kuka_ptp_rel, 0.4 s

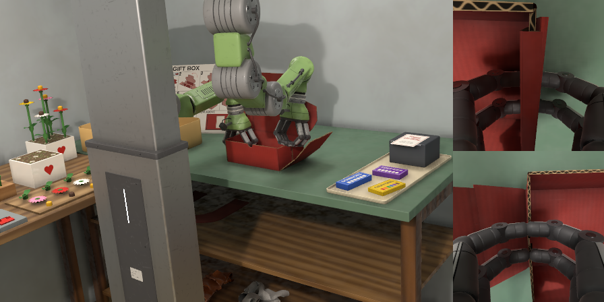R joints -13 -1 50 52 124 151 44, 459 -85 62, -25 5 -97, 5 100 4, 0, tips 18 -6 128, 18 4 128, -18 8 130, -18 -6 130. L joints -8 -14 47 65 142 118 57, 474 135 11, 4 -4 -100, 3 100 -3, 8, tips 18 14 127, 18 -10 125, -18 -10 126, -18 14 128. Torso joints 721. Base. Camera -1069 -1141 629, 72 63 -29, 63 -77 -9

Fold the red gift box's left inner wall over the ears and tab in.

R: PTP_REL {A1 -0.02, A2 -0.19, A3 0.12, A4 0.13, A5 -0.04, A6 0.05, A7 -0.02}
L: PTP_REL {A1 0.15, A2 -0.80, A3 5.75, A4 -0.62, A5 -5.11, A6 9.12, A7 -5.26}
L: GRIP(23.4)
L: SET_thumb({thumb_x 0.0, thumb_y 5.5, thumb_z 2.6})
L: SET_index({index_x 0.0, index_y -9.3, index_z 4.0})
L: SET_middle({middle_x 0.0, middle_y -9.3, middle_z 3.6})
L: SET_ring({ring_x 0.0, ring_y 5.1, ring_z 1.5})
